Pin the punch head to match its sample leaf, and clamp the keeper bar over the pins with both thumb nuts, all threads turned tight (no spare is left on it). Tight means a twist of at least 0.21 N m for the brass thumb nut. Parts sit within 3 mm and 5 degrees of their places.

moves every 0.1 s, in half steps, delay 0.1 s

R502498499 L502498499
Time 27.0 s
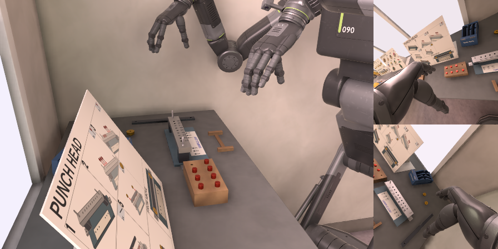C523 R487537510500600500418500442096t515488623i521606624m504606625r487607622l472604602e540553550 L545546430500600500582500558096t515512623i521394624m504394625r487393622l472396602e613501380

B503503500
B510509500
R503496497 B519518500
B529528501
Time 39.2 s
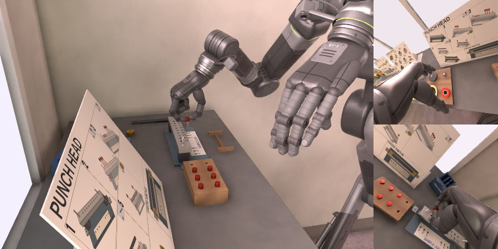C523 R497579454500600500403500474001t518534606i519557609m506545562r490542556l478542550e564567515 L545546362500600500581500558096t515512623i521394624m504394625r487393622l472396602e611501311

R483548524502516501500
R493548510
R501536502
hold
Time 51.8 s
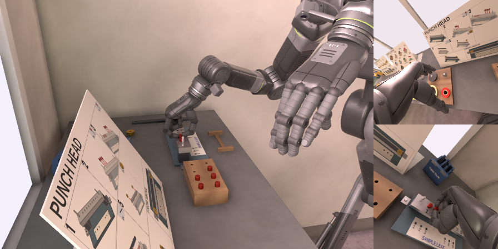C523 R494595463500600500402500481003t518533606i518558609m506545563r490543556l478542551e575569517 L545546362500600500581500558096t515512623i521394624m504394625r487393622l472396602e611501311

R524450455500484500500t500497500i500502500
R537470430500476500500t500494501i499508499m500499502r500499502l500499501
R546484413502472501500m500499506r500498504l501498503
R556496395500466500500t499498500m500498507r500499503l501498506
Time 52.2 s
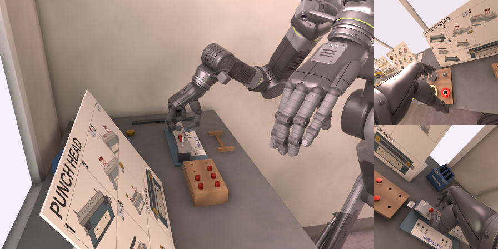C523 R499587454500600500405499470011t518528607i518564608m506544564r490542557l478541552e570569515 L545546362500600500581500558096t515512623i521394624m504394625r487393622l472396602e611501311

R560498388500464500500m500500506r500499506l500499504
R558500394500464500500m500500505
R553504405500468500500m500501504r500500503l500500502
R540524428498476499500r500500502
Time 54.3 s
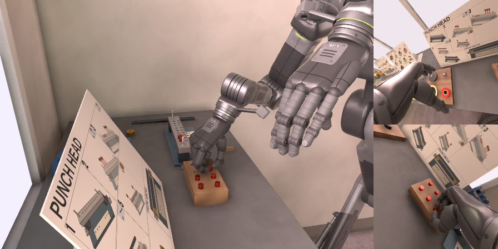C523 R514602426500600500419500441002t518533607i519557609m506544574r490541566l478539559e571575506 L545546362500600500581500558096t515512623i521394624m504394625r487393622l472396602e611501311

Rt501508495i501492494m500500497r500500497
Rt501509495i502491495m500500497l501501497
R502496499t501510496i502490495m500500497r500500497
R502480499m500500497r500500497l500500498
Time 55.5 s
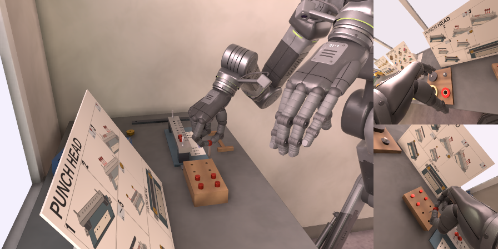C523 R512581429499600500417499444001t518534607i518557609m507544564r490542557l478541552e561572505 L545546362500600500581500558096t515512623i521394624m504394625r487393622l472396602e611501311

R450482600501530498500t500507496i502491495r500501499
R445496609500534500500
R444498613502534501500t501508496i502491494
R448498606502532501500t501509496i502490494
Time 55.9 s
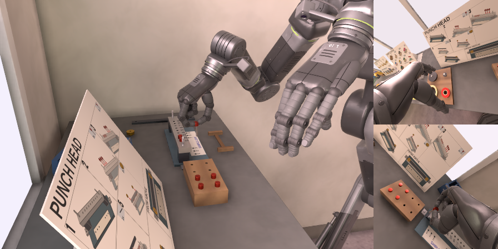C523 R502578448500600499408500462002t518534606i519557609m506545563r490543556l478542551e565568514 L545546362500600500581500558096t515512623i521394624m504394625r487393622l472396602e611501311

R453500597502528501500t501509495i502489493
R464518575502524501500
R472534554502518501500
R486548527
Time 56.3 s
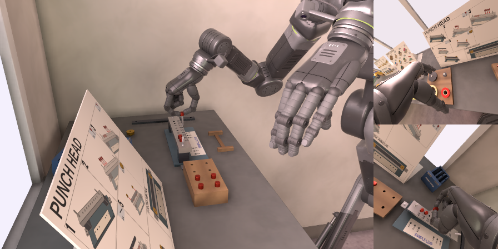C523 R494580465501600500402501478002t518534606i520557608m506545563r490543556l478542551e569567518 L545546362500600500581500558096t515512623i521394624m504394625r487393622l472396602e611501311

R495548511
R502532501499500502500
R502514499
hold
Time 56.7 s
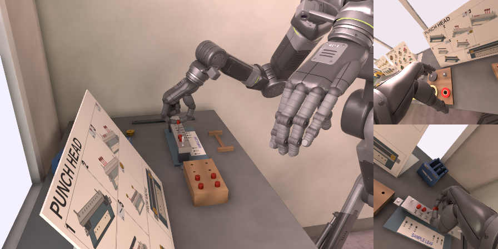C523 R492588467500600500402500481002t518534606i520557609m506545563r490543556l478542551e574568517 L545546362500600500581500558096t515512623i521394624m504394625r487393622l472396602e611501311

hold
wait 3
R502500501
R500502500
R500504500
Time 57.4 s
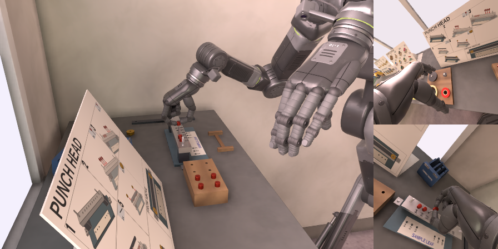C523 R492588467500600500402500481002t518534606i520557609m506545563r490543556l478542551e574568517 L545546362500600500581500558096t515512623i521394624m504394625r487393622l472396602e611501311

R500504500
R500502500
R500502500
R501502498
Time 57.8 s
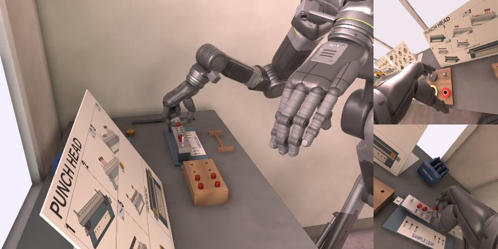C523 R492589468500600500402500481002t518534606i520557609m506545563r490543556l478542551e574569517 L545546362500600500581500558096t515512623i521394624m504394625r487393622l472396602e611501311

R502506499
R502508499t502509496
R502510499
R502510499
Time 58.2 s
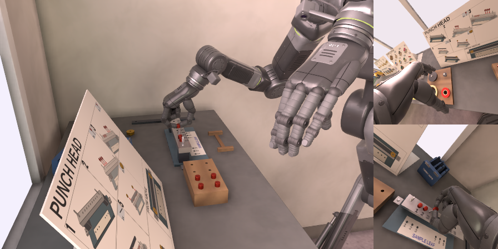C523 R492591467500600500402500481002t518534606i520557608m506545563r490543556l478542551e575569517 L545546362500600500581500558096t515512623i521394624m504394625r487393622l472396602e611501311

R502512499
R502512499
R502512499
R502510499
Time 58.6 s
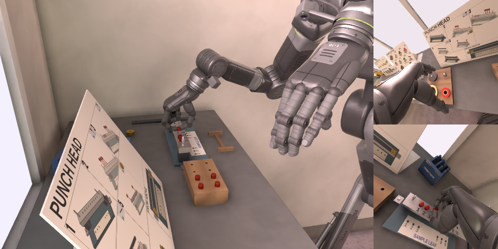C523 R492593467500600500402500481002t518534606i520557608m506545563r490543556l478542551e576569517 L545546362500600500581500558096t515512623i521394624m504394625r487393622l472396602e611501311

R502510499
R502510499
R502512499
R502510499
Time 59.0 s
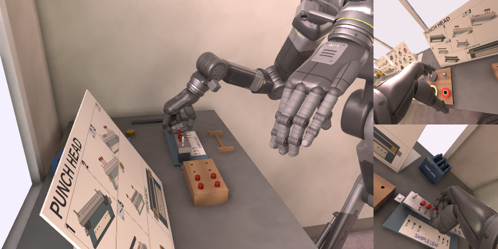C523 R493596467500600500402500481002t518534606i520557608m506545563r490543556l478542551e578570517 L545546362500600500581500558096t515512623i521394624m504394625r487393622l472396602e611501311

R502506499
hold
hold
hold
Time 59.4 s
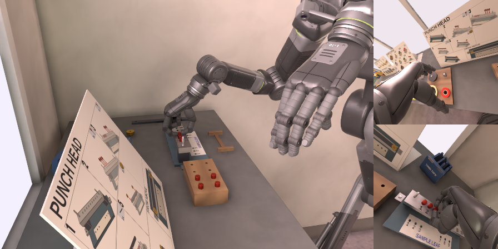C523 R493597467500600500402500481002t518534606i520557608m506545563r490543556l478542551e578570516 L545546362500600500581500558096t515512623i521394624m504394625r487393622l472396602e611501311

Rt501504498i500495497
R502492499t500499500i500499500
R503474497i500501500
R502454492t500498500i501502500
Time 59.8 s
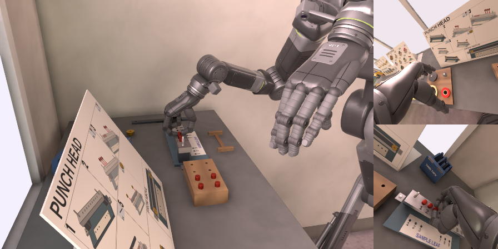C523 R493596467500600500402500481003t518533607i520557609m506545563r490543556l478542551e578570517 L545546362500600500581500558096t515512623i521394624m504394625r487393622l472396602e611501311

R506446473500494500500t500498500i500503500
R512450451500488500500t500497500i500503500
R520468425500482500500t499494500i498508499m500499505r500498503l500500502
R523484407500478500500t499496500m500498507r500498506l501498505
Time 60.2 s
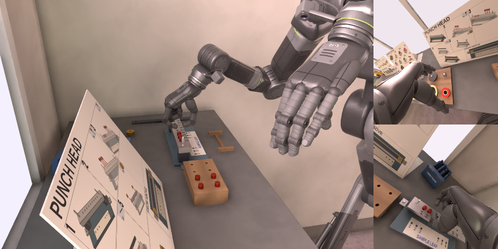C523 R495587460500600500403500475009t518529607i519562608m506544564r490542556l478542551e572569515 L545546362500600500581500558096t515512623i521394624m504394625r487393622l472396602e611501311

R529494388500474500500m500498507r500499505l501497505
R531498374500470500500i499501500m500500506r500500503l501498504
R533498366500468500500r500500502l500500503
R532498370500468500500m500501503r500500502l500500502
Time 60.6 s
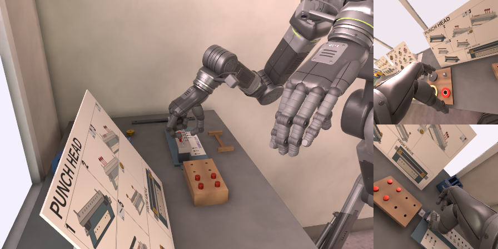C523 R500587438500600500409500458013t517527607i518567608m506543573r490541562l479539557e564572505 L545546362500600500581500558096t515512623i521394624m504394625r487393622l472396602e611501311

R530500382500472500500r500500502l500500502
R527506400500476500500r500500502
R522526425498482499500r500500502
R515546448498488499500
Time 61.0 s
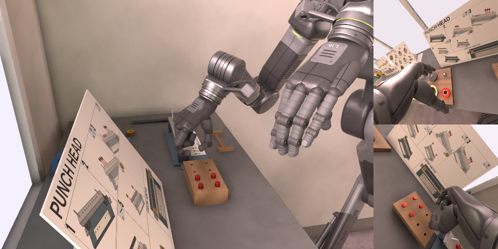C523 R505589418500600501418500443013t517527607i517567608m506544574r490541565l478539559e558575494 L545546362500600500581500558096t515512623i521394624m504394625r487393622l472396602e611501311

R508556473498494499500r500500501
R505550489
R502530499
hold
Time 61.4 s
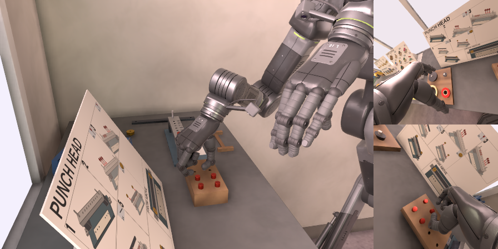C523 R506598415500600500419500441013t517527607i517567608m506544574r490541566l478539559e562576493 L545546362500600500581500558096t515512623i521394624m504394625r487393622l472396602e611501311

hold
R502498501
hold
R500504500t500505500i500495500
R500512500
R500518500i501495500
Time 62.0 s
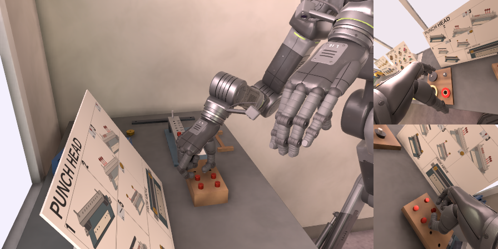C523 R505599415500600500419500441010t517529607i518564608m506544574r490541566l478539559e562576493 L545546362500600500581500558096t515512623i521394624m504394625r487393622l472396602e611501311

R502518501t500502500i501495500
R502512501t500502500i501495500
Rt500502500i500495500
Rt500503500i500495500
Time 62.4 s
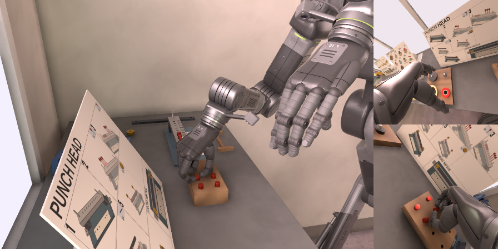C523 R505602415500600500419500441003t517532607i519558608m507544574r490541566l478539559e563577494 L545546362500600500581500558096t515512623i521394624m504394625r487393622l472396602e611501311

Rt500500499i500498499
Rt501504497i501496497m500500498r500500499l501500499
Rt501507495i502493495m500500497r500500497l501500497
Rt501509496i502492495m500500497
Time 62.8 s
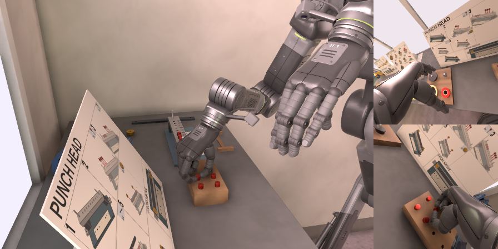C523 R505602415500600500419500441002t518533606i519557608m507544573r490541565l479539559e563577494 L545546362500600500581500558096t515512623i521394624m504394625r487393622l472396602e611501311

Ri501491496m500500497r500500497l500500497
R502488501t500504498i500494497m500500497r500500497
R502472501m500500497l500500498
R500456500t500504498m500500497r500500497l501501498
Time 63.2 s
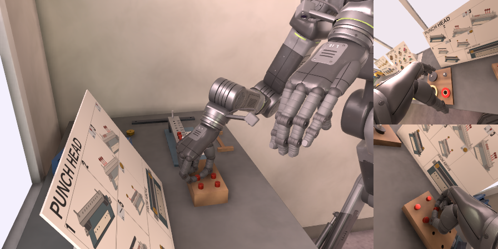C523 R505601415500600500419500441001t518534606i518557608m507544569r491540561l479540555e563577494 L545546362500600500581500558096t515512623i521394624m504394625r487393622l472396602e611501311

R502448499m500500497l501501498
R502440501m500500497r499501497l500501498
R502426501
R498420514500502500500m500501498l500501499
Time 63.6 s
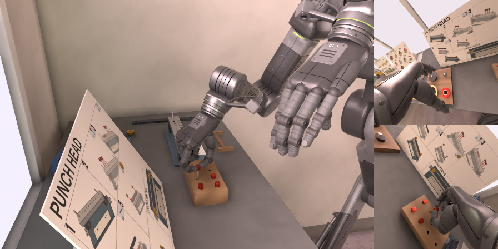C523 R505592415500600500419500441002t518534606i518557608m507544565r490541558l479541552e558575492 L545546362500600500581500558096t515512623i521394624m504394625r487393622l472396602e611501311

R492420533500506500500
R487438559502510501500m500501498r500501499l500501499
R482464582502514501500
R479486600501518498500r500502499
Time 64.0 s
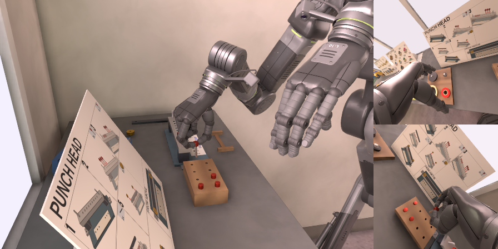C523 R504579422499600500417500445002t518534606i518557608m507545563r490542557l478542551e555572496 L545546362500600500581500558096t515512623i521394624m504394625r487393622l472396602e611501311

R476496612500520500500
R475496615500520500500
R476498618502520501500
R475498615500520500500
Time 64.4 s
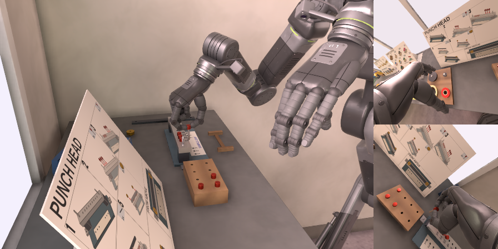C523 R499578443500600500410500456002t518534606i518557608m507545562r490543556l478542551e561569509 L545546362500600500581500558096t515512623i521394624m504394625r487393622l472396602e611501311

R474498617502522501500t499505498i501493496
R474498617500522500500t499503499i501494497e545490540
R474498617502522501500t499505498i501493496
R476500610500520500500t500506497i501492495
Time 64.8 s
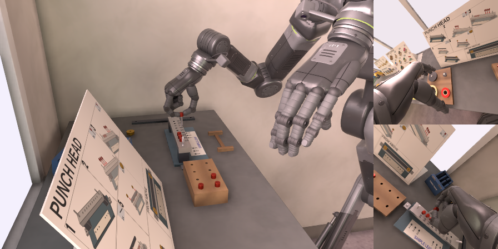C523 R494578465500600499405500468002t517534607i518557608m507545562r490543556l478542551e570567518 L545546362500600500581500558096t515512623i521394624m504394625r487393622l472396602e611501311

R477498600502518501500t501507497i502491495
R483510580502514501500t501508496i502490494
R487528559502510501500t501509496i502489494
R494544536t501508496i502490494
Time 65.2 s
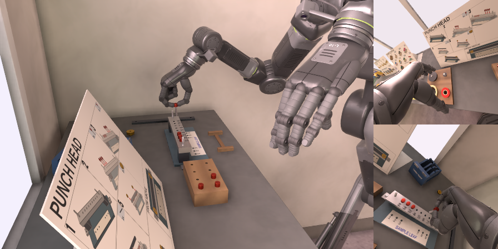C523 R490579482500600500402500479002t517534606i518557608m507545562r490543556l478542551e575566521 L545546362500600500581500558096t515512623i521394624m504394625r487393622l472396602e611501311

R497550516500504500500t500505498i501493496
R499538504t500504498i501494496
R501522498
R501504498502500501500
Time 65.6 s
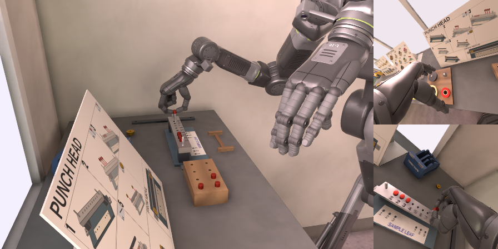C523 R489588486500600499402500481002t517534607i518557608m507545562r490543556l478542551e579568520 L545546362500600500581500558096t515512623i521394624m504394625r487393622l472396602e612501311

hold
hold
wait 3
R501498496
hold
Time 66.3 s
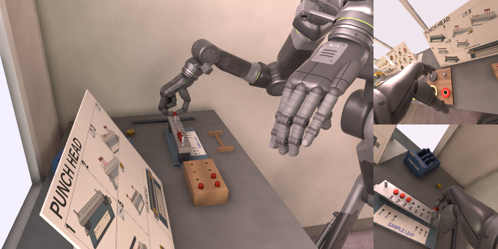C523 R489588486500600500402500481002t517534607i518557608m507545562r490543556l478542551e579568520 L545546362500600500581500558096t515512623i521394624m504394625r487393622l472396602e611501311

hold
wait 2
R502500499
R502502499
R501504498
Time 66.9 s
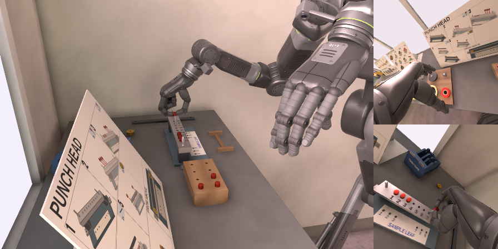C523 R489588486500600500402500481002t517534607i518557608m507545562r490543556l478542551e579568520 L545546362500600500581500558096t515512623i521394624m504394625r487393622l472396602e611501311

R501504498
R500504500
R500502500
R501504498
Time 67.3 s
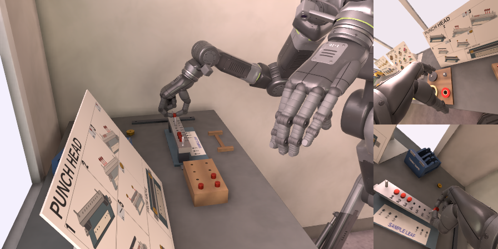C523 R489589486500600500402500481002t517534607i518557608m507545562r490543556l478542551e579568520 L545546362500600500581500558096t515512623i521394624m504394625r487393622l472396602e611501311

R501504498
R502508499
R502510499
R502512499
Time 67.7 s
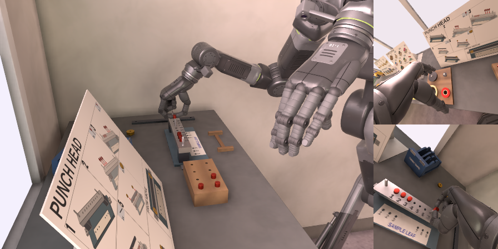C523 R489591486500600500402500481002t517534607i518557608m507545562r490543556l478542551e580568519 L545546362500600500581500558096t515512623i521394624m504394625r487393622l472396602e611501311

R502512499
R502510499
R502510499
R502510499
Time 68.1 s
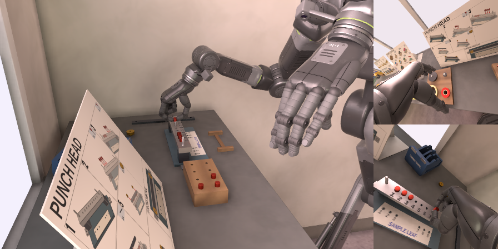C523 R489593486500600500402500481002t517534607i518557608m507545562r490543556l478542551e581569519 L545546362500600500581500558096t515512623i521394624m504394625r487393622l472396602e611501311

R502512499
R502512499
R502512499
R502510499
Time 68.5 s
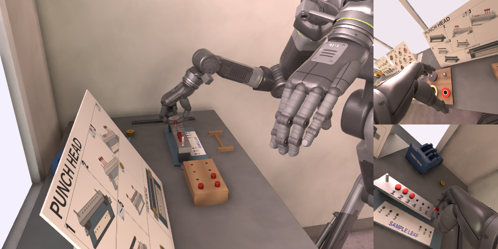C523 R489596486500600500402500481002t517534607i518557608m507545562r490543556l478542551e582569518 L545546362500600500581500558096t515512623i521394624m504394625r487393622l472396602e611501311

hold
hold
hold
Rt500502499i501495497
R501492498t500501500i500499500
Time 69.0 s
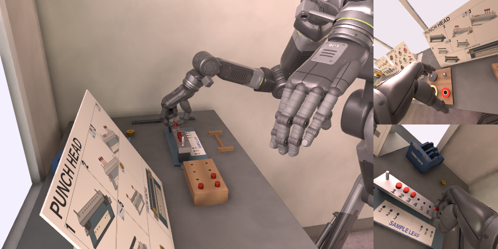C523 R489597486500600500402500481002t517534607i518557608m507545562r490543556l478542551e583570518 L545546362500600500581500558096t515512623i521394624m504394625r487393622l472396602e611501311

R501472496t500499500i500501500
R503450490500498500500t500498500i500501500
R510442472500494500500t500497500i500502499
R520452447500490500500i500503500
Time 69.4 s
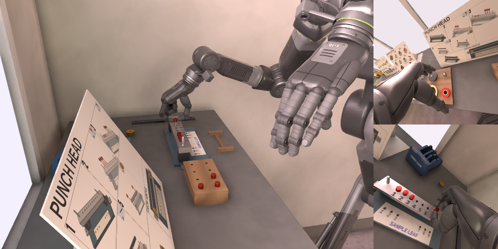C523 R490590484500600500402500480005t517531607i518559608m507545562r490543556l478542551e580568519 L545546362500600500581500558096t515512623i521394624m504394625r487393622l472396602e611501311

R532470420500486500500t500495500i499508500m500499503r500499502l500499501
R540486399500482500500m500499506r500500504l501498505
R546496380500480500500t500498500r500499504l500499503
R549498368500476500500m500500506r500497504l501498503
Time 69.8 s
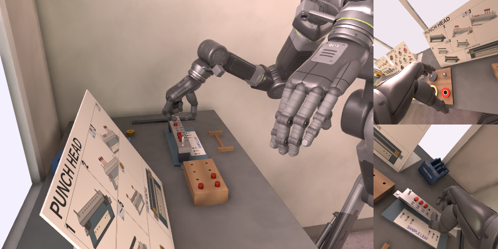C523 R496587467500600500405500470013t517527607i517566608m507544568r490543560l478540555e577570516 L545546362500600500581500558096t515512623i521394624m504394625r487393622l472396602e611501311

R553498361500476500500m500500506r500498504l501498503
R554498359498474499500r500499505
R553498361498474499500l500500502
R553498363498474499500l500500502
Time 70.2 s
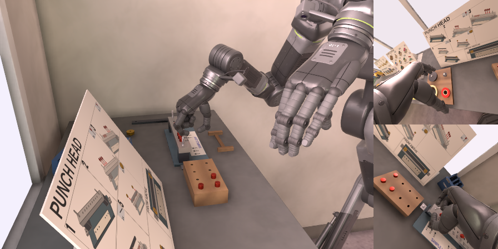C523 R506587441500600500411500455013t517527607i517566608m507544573r490540565l479539558e571574506 L545546362500600500581500558096t515512623i521394624m504394625r487393622l472396602e611501311

R549498377500478500500r500500501
R542504391500480500500l500500501
R532524418500486500500
R524544440498490499500m499500501
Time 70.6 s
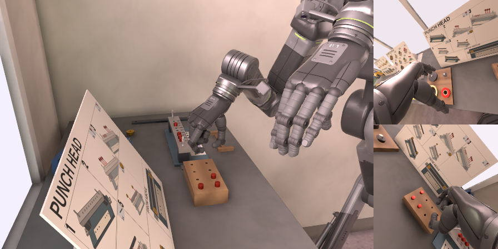C523 R514588421500600501418500443013t517527607i517567608m507544574r490540566l478538559e567578494 L545546362500600500581500558096t515512623i521394624m504394625r487393622l472396602e611501311

R513556468498494499500
R508554488
R502536501
hold
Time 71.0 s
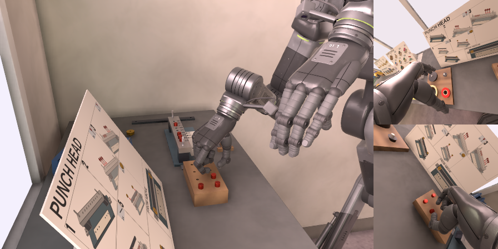C523 R515598416500600500419500441013t517527607i517567608m506544574r490540566l478538559e571579494 L545546362500600500581500558096t515512623i521394624m504394625r487393622l472396602e611501311

hold
hold
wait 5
R502508501t501505500i501494500
R502518501
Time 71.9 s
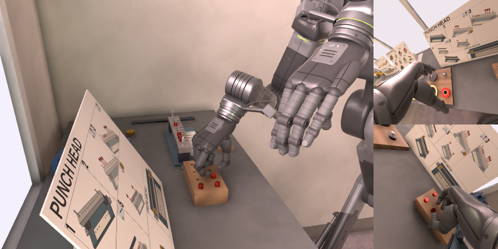C523 R515599417500600500419500441011t517528607i518565608m506544574r490540566l478539559e572579494 L545546362500600500581500558096t515512623i521394624m504394625r487393622l472396602e611501311

R502522501i500494500
R500514500i501494499
R500506500t500501499i501494499
Rt500502500i501494500
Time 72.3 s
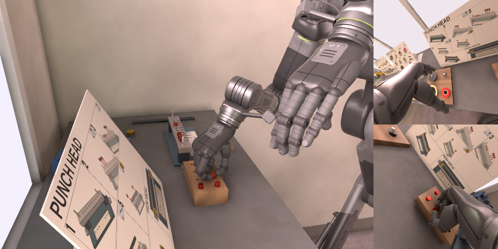C523 R515602417500600500419500441003t518532607i519558608m506544574r490540566l478539559e573579495 L545546362500600500581500558096t515512623i521394624m504394625r487393622l472396602e611501311

Rt500500499i500499499
Rt500504497i500496497m500500498r500500498l501501499
Rt501508496i501493495m501500497r500500497l501501497
Rt501509496i502492495r500500497
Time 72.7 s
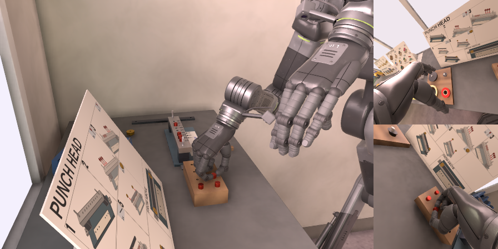C523 R515602417500600500419500441002t518533606i518557608m506544573r490540564l479539558e573579495 L545546362500600500581500558096t515512623i521394624m504394625r487393622l472396602e611501311

Rt501510496i502490495m500500497r500500497l501500497
R502496499i502489495m500500497r500500497
R502482499m500500497r500500497l500500498
R502464499i501489494m500500497r500500497l500500498
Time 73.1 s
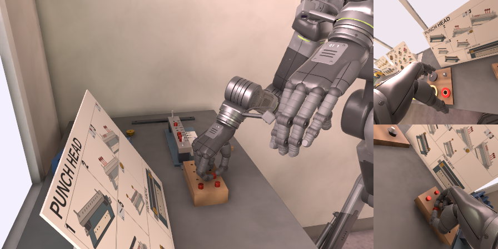C523 R515601417500600500419500441001t518534606i521556609m506544569r490540561l479539555e573579495 L545546362500600500581500558096t515512623i521394624m504394625r487393622l472396602e611501311

R502448501
R502440501m500500497r500501497l500501498
R501430502
R498420508500502500500m500500497
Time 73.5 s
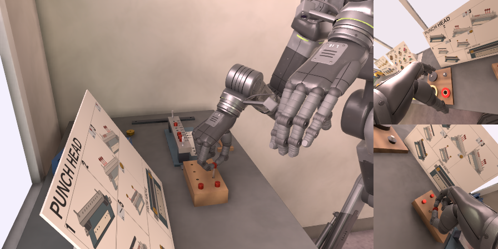C523 R515591417500600500419500441001t518534606i521557609m506544565r490541557l479540552e568579493 L545546362500600500581500558096t515512623i521394624m504394625r487393622l472396602e611501311

R489420530500506500500r499501499l500501499
R480432553500508500500
R473456579502512499500m500501499r500501499l500501499
R465480598502516499500e512486551
